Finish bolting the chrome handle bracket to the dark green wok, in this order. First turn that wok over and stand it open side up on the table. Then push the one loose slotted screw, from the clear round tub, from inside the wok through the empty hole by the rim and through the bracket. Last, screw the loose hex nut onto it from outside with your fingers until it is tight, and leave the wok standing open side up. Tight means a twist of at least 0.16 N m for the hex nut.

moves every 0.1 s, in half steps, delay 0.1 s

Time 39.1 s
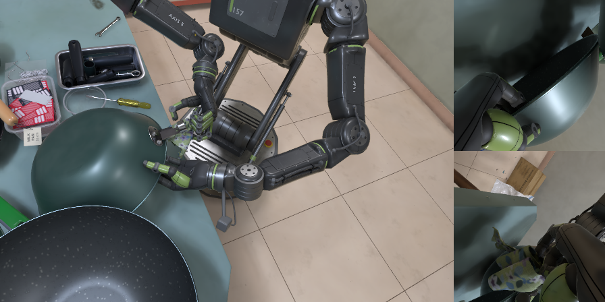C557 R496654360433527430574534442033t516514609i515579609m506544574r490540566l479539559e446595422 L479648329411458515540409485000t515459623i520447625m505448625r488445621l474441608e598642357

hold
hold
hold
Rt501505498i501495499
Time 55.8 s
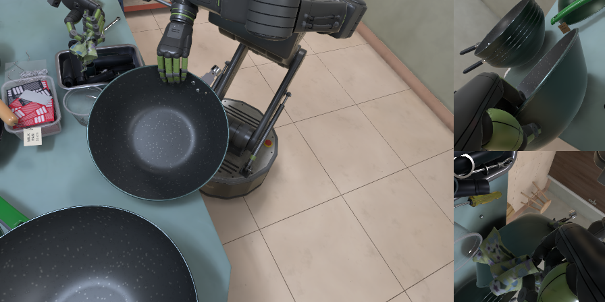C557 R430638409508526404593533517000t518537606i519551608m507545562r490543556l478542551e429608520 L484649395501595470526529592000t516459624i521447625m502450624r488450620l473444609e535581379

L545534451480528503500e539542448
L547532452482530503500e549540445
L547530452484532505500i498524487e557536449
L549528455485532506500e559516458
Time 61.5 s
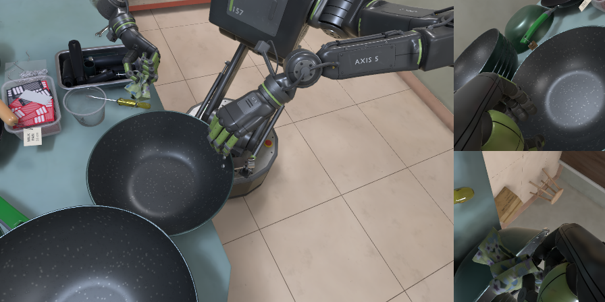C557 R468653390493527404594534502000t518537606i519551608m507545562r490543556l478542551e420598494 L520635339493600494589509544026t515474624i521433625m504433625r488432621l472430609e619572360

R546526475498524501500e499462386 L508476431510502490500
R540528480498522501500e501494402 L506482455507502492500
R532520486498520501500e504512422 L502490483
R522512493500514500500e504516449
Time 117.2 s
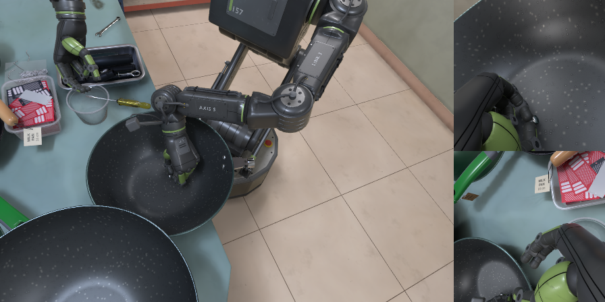C557 R441636375565542437435575483032t515523624i524570625m507570625r490540566l478539559e419611484 L491689344486598489440501580000t518463605i519447607m507456567r490459560l479460554e556624359

hold
Lt500497499
Lm500500499l500500499
hold
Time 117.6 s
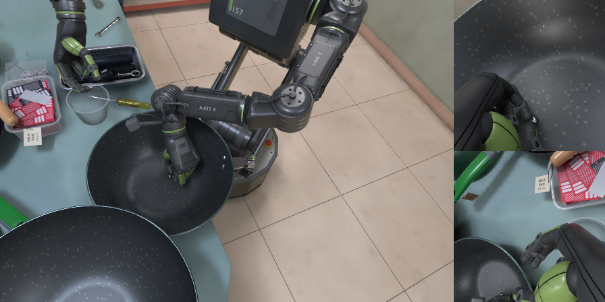C557 R441636375565542437435575483032t515523624i524570625m507570625r490540566l478539559e419611484 L491689344486598489440501580000t518463606i519447607m507456567r490458560l479460554e556624359

hold
L503492500
L503484500
L500480500t500498499
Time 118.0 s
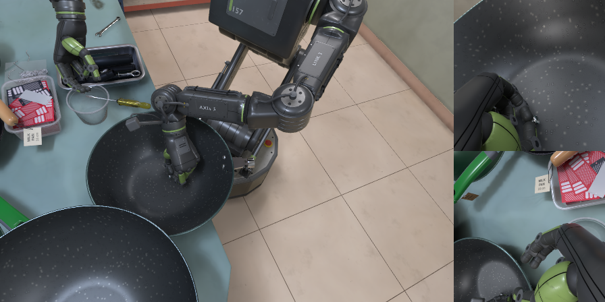C557 R441636375565542437435575483032t515523624i524570625m507570625r490540566l478539559e419611484 L491688344486598489440500580000t518463606i519447608m507456566r490458560l479460553e556624359

L501480502i500502499m500500501l500500501
L501486502
hold
Lt500499500m500500501r499500501
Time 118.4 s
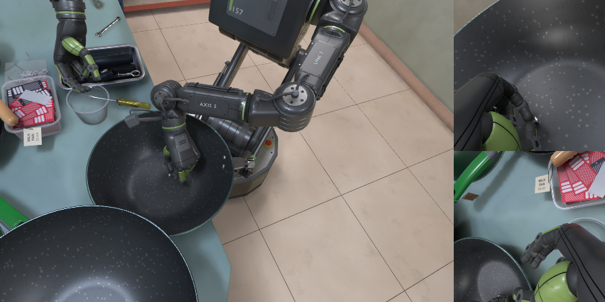C557 R441636375565542437435575483032t515523624i524570625m507570625r490540566l478539559e419611484 L491685344486598489440501580000t518463606i519447608m507456567r490458560l478460554e557623359

hold
L503498500
Rt500496501i499505502m499496498
Rt500486502i497517503m498484487
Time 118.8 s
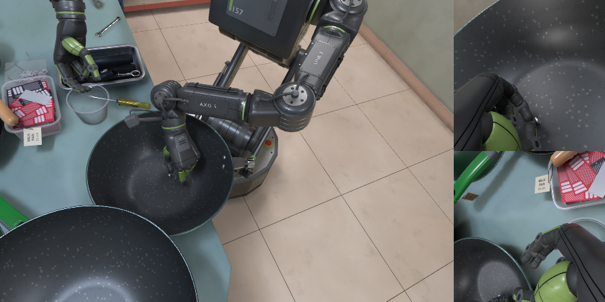C557 R441636375565542437435575483032t515523625i523570625m507570625r490540566l478539559e419611484 L491685344486598489440501580000t518463606i519447608m507457568r490458560l478460554e557623359

Rt500474500i496528500m499475469
Rt501471498i495527497m500479461
Rt500478497i494518496m501491470
Rm501498482
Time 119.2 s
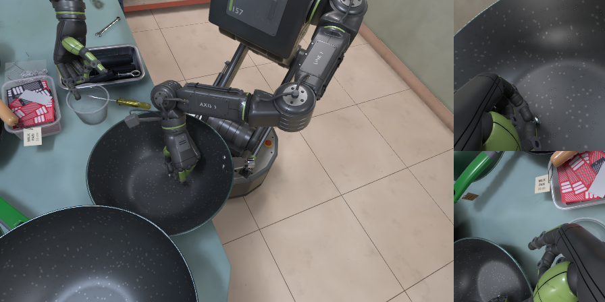C557 R441636375565542437435575483063t515494625i518601625m505544588r490540566l478539559e419611484 L491685344486598489440501580000t518463606i519447608m507457568r490458560l478460554e557623359

Rt500496499m501500491
hold
Rm500500498
Rt500506501i500495501
Rt500512501i500488501 L501490502
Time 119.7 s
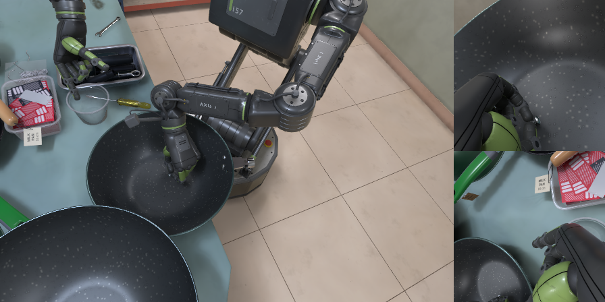C557 R441636375565542437435575483071t515487623i515604624m506543575r490540566l478539559e419611484 L491685344486598489440501580000t518463606i519447608m507457568r490458560l478460554e557623359

Rt500514501i500488501 L501482502
Rt500513500i500492499 L503478500498502501500
Rt500513500i500492499 L502476499497504502500
R508500494500498500500t500513500i500490500 L502474499492506503500
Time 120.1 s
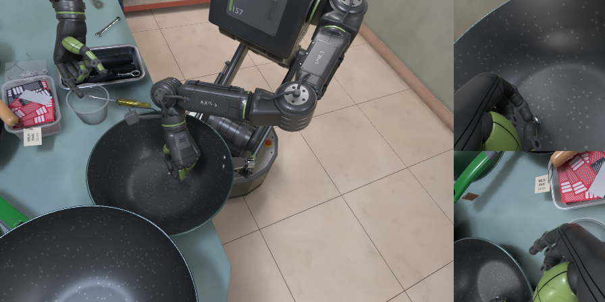C557 R441636375565542437435575483049t515503624i515590626m506543574r490540566l478539559e419611484 L491683344486598489441501581000t518463606i519447608m507457568r490458560l478460554e557621358

R513500488500494500500t500513500i500488500 L503472498488508504500
R518502481500492500500t500511500i500488500 L503476498485510504500
R520504477500490500500t500509500i500488500 L503476498482512503500
R524506475500488500500t500508500i500488500 L502478496479514506500t501498499e510482493
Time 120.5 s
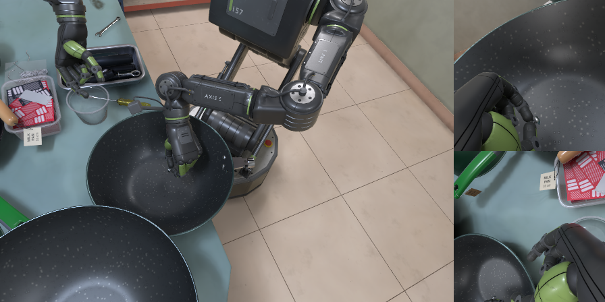C557 R443636372567542439436575481027t515518624i515576626m506543574r490540566l478539559e419612481 L491677343483597482446506584000t518463606i519447608m507457568r490458560l478460554e559619356

R525504474498488501500t500509500i500494500 L504480495478516507500e510484493
R527504472500486503500t500508500i500494500 L505480496479516506500e514486492
R526504471501486502500t500503500 L505478496479516506500e512486493
R527504470500488500500t500503499i500494499 L504480495478516507500e511488494
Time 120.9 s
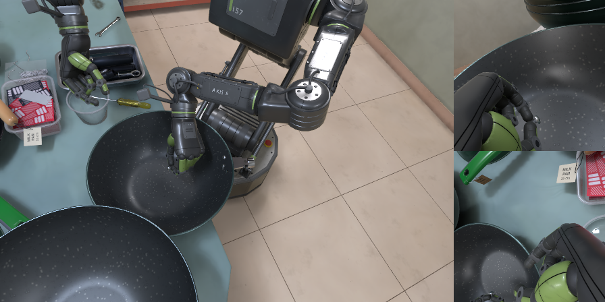C557 R448638366573542446438574475011t515528624i515566626m506543574r490540566l478539559e419614474 L491673341475592469455518588000t518463606i519447608m507457568r490458560l478460554e562615355

R528506471500488500500t501514496i502484495m500500498r500500498l501500498 L504480495478514507500
R527506472500486500500t501505499i501494499m500500499r500501500l501500500 L504480495479514506500
R526504471498486501500t499497501i499505501m500500501r500500501 L502480496479516506500
R527504470498486501500t499493502m500500501l500500501 L504480495478516507500
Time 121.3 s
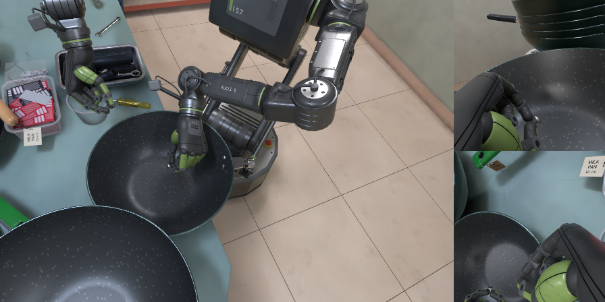C557 R454640360578542454441575469000t516538622i517553623m506543573r490540565l479539558e421615465 L491668339467584458465530588000t518463606i519447608m507457568r490458560l478460554e564613353

R528506471500486500500 L505480494478516507500
R528506471500488500500 L504482495479516506500
R527506470500488500500 L504482495480514507500
R526506471500486500500 L504482495480514507500
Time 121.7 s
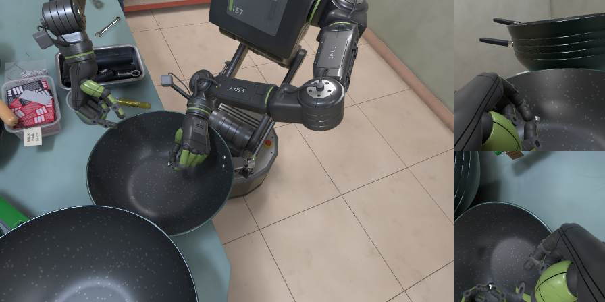C557 R460641353583542463445574462007t515531624i515562625m506543574r490540566l479539559e423617456 L491664338457575449474544586000t518463606i519447608m507457568r490458560l478460554e567611352

R527504472498486501500 L504484495482512506500e521510494
R528504474498488501500 L503488498485510504500e521514494
R528506474501490502500 L503490498490508503500e513512498
R528510477501492502500 L503494500494506502500e507510500
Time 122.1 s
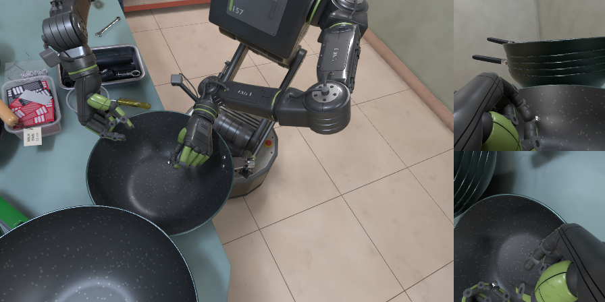C557 R465643347586542471449574456007t515531624i515563625m506543574r490540566l479539559e427618448 L491660336449566444479554582000t518463606i519447608m507457568r490458560l478460554e571612351

R528510481498492501500
R529512486
R530514490500498500500
R530516493e509502486
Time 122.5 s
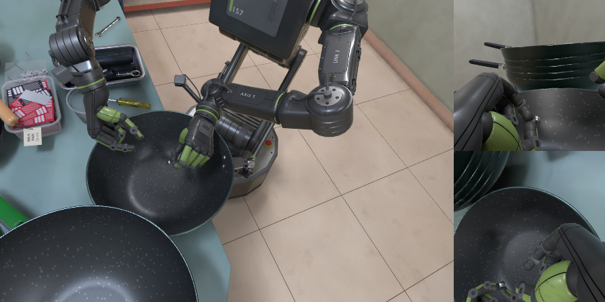C557 R471646342587542476451574453007t515531624i515563625m506543574r490540566l479539559e430619442 L491660336447564444481555581000t518463606i519447608m507457568r490458560l478460554e572613351

R531516494
R531514494
R529516496
R526514495
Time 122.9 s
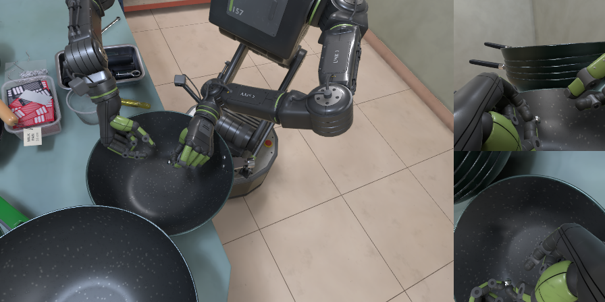C557 R478650341588543477452574454007t515531624i515563625m506543574r490540566l479539559e432620439 L491660336447564444481555581000t518463606i519447608m507457568r490458560l478460554e572613351

R525512496
R520510497
R516508498
hold
